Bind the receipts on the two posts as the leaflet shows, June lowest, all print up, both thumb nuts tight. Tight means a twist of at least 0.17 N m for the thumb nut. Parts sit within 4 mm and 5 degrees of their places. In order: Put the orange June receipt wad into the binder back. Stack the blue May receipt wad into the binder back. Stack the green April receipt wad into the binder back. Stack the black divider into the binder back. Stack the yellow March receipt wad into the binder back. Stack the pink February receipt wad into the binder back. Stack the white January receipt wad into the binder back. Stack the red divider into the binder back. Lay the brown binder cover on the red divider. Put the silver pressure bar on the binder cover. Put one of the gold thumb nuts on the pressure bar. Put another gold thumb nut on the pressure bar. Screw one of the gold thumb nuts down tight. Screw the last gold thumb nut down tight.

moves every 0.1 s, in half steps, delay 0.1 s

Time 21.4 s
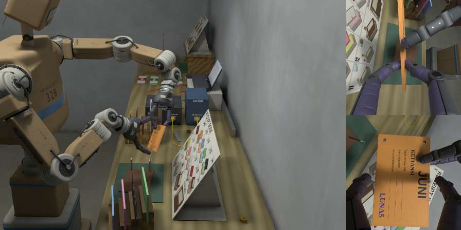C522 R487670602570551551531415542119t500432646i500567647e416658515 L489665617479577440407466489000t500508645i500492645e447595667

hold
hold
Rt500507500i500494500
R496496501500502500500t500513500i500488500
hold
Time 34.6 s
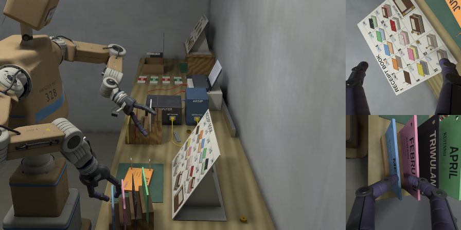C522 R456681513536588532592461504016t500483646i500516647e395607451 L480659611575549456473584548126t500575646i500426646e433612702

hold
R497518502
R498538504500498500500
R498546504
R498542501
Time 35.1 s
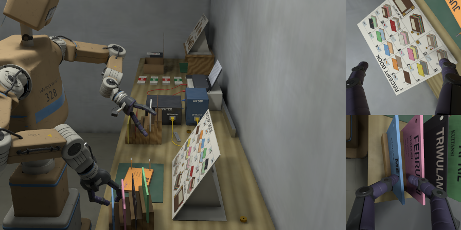C522 R456686513536588532592461504017t500483646i500516647e395609452 L480659611575549456473584548126t500575646i500426646e433612702

R498524501
R498506501
hold
hold
Rt500505500i500495500 Lt500495500i500506500
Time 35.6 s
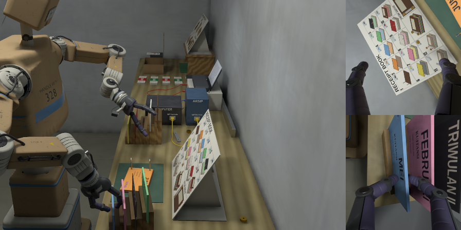C522 R456691513536588532592461504017t500483646i500516647e395612452 L480659611575549456473584548126t500575646i500426646e433612702

hold
Ri500494500 Lt500495500
Rt500505500i500494500 Lt500497501i500505502
Rt500505500i500494500 Lt500487503i500520504
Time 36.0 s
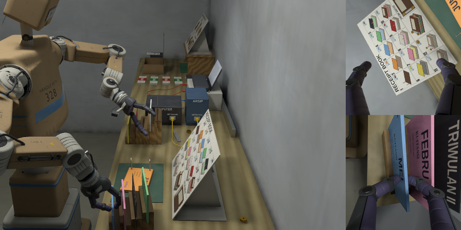C522 R456691513536588532592461504007t500488646i500511647e395612452 L480659611575549456473584548121t500569646i500432646e433612702

Rt500502500i500497500 Lt500497501i500507502
Rt500510495i500482491 Lt500491502i500517502
Rt500521487i500466477 Lt500507498i500489497
Rt500530480i500457466
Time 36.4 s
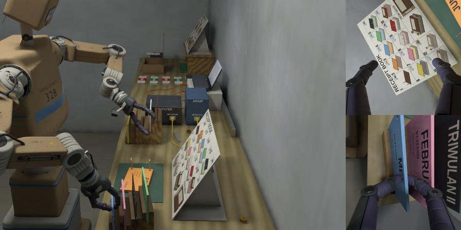C522 R456691513536588532592461504002t500490646i500509647e395612452 L480659611575549456473584548099t500561649i500446650e433612702

hold
Rt500528482
Lt500500499
Rt500527483i500458467
hold
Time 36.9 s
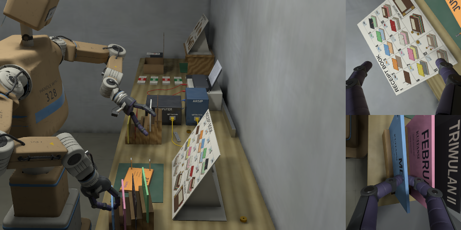C522 R456691513536588532592461504000t500492644i500508646e395612453 L480659611575549456473584548118t500568646i500433647e433612702

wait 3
R498494501
R498492501498498504500
R499488503497496509500
R502486503496494519500
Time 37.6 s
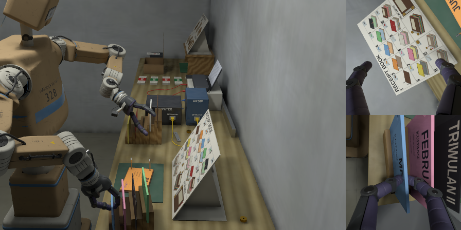C522 R456690513532589532593464506000t500492644i500508646e397612453 L480659611575549456473584548118t500568646i500433647e433612702

R504482502495492528500
R504476502494490533500
R502474503493490536500e579498538
R502462503492492534500e576480538
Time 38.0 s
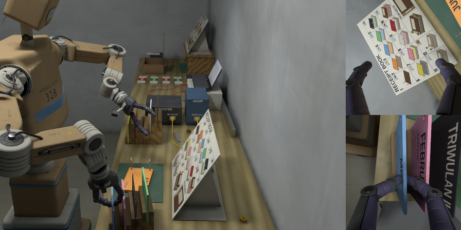C522 R457687513513594530598482512000t500492645i500507645e406613457 L480659611575549456473584548118t500568646i500433647e433612702

R501444504495494528500e565460531
R499428513503498519500t500528482i500460470e540446516
R497418531517506510500e512442499
R497418546528514505500e492450488
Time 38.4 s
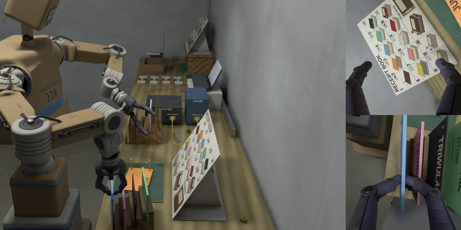C522 R457676515496595531599499515000t500491645i500507645e418606462 L481659611575549456473584548118t500568646i500433647e433612702

R499418556534516504500e484462487
R505422564532518505500
R512426574530518509500
R524438585522516514500
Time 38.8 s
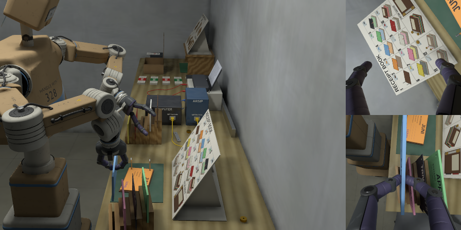C522 R458657530499585553600501501000t500491645i500507645e416598460 L480659611575549456473584548118t500568646i500433647e433612702

R536454592512512518500
R548474596509510520500
R556498590508508519500
R560516582510506518500
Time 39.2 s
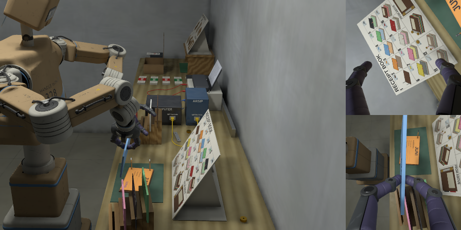C522 R467652546492580559599514494000t500491645i500507645e428597469 L481659611575549456473584548118t500568646i500433647e433612702

R567528578511506517500
R569538574511506517500 L498500489
R569542569513506515500 L499504474
R559538559511506512500 L498512451e526514453
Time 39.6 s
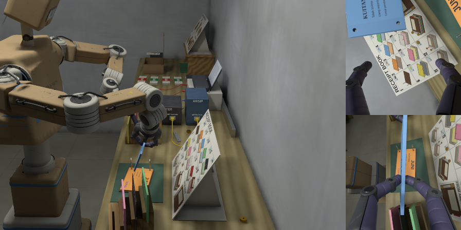C522 R483659565482572567595530493000t500491645i500507645e445600496 L481660609575549456473584548118t500568646i500433647e435613700

R545530542507504507500 L498518429e533520432
R528518524504502502500 L498520415e533526417
R511506509502502499500t500529481i500461471 L497520410
R500500500 L497518420
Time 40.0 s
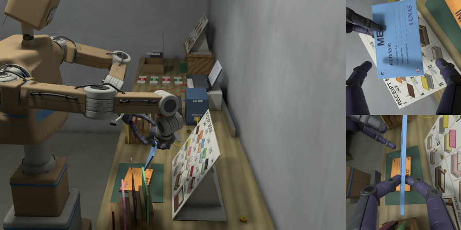C522 R490664571480569570593535493000t500491645i500507645e449600512 L481664595575549456473584548118t500568646i500433647e440616688

L498512441
L498504465
L497500488
L497498499
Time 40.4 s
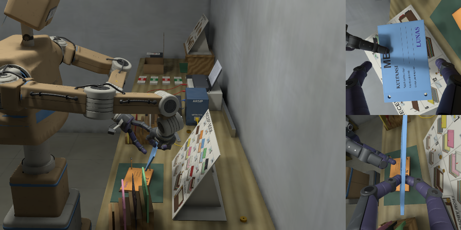C522 R491664571481569570594534492000t500491645i500507645e449600513 L481666584575549456473584548118t500568646i500433647e442621675

hold
hold
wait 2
R490496500 L498498504
hold
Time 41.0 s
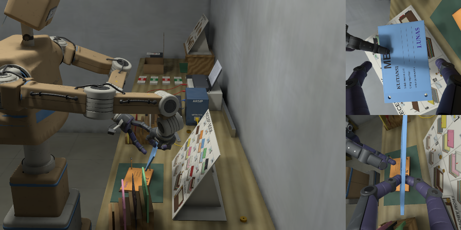C522 R490664571481569570594534492000t500491645i500507645e449600512 L481667584575549456473584548118t500568646i500433647e442621675

hold
R493496500
hold
L498498501
L503500498497498502500
L511504495493494504500
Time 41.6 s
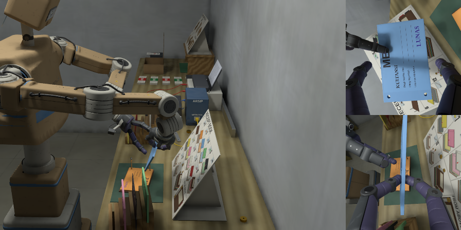C522 R490664571481569570594534492000t500491645i500507645e449600512 L481667584575549456473584548118t500568646i500433647e442621675

L520508494493492507500
Ri500461472 L528512495494494506500
L522508497
L509502499
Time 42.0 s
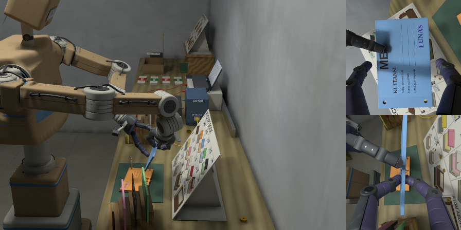C522 R490664571481569570594534492000t500491645i500507645e449600512 L485669583575551457468584543118t500568646i500433647e441624674

hold
hold
Lt500498500i500502500
Lt500487500i500512500
hold
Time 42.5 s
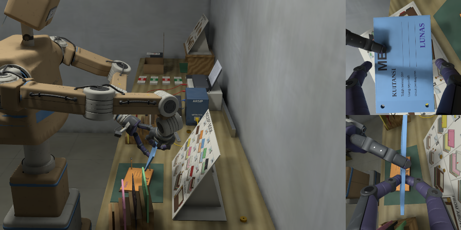C522 R490664571481569570594534492000t500491645i500507645e449600512 L487669583575551457468584543112t500564646i500436647e441624674

Lt500498501i500502501
Lt500497502i500507502
Lt500491502i500516502
Rt500523486i500469481 Lt500486501i500522501
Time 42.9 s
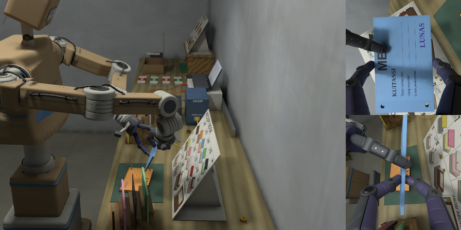C522 R490664571481569570594534492000t500491645i500507645e449600512 L487669583575551457468584543102t500560647i500441648e441624674

Rt500508496i500488495 Li500519501
Rt500499500i500501500 Lt500486500i500521500
Rt500497500i500503500
Rt500496500i500505500
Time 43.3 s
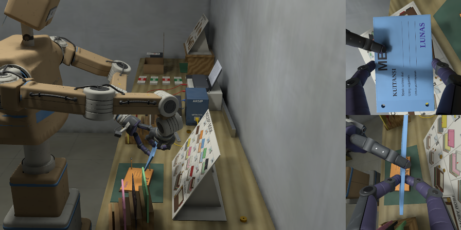C522 R490664571481569570594534492003t500489646i500508645e449600512 L487669583575551457468584543099t500559647i500443648e441624674

Rt500494500i500508501
Rt500494500i500508501
Rt500497501i500505501
hold
